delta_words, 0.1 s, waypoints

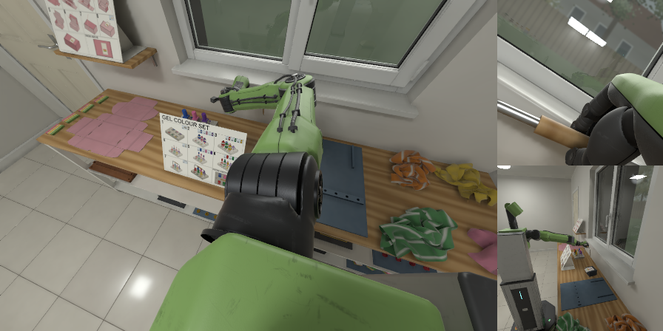R -31 474 765, 17 76 63, 24 -65 72, 0, tips 16 36 124, 24 51 125, 6 50 125, -10 42 59. Base. Head -72 56. Camera 1506, 0 83 56, 100 0 0

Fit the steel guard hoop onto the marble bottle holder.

R up 1 near 1 tipaway 0t501505499i499497499m500500499r500499501 B603500500 E502500
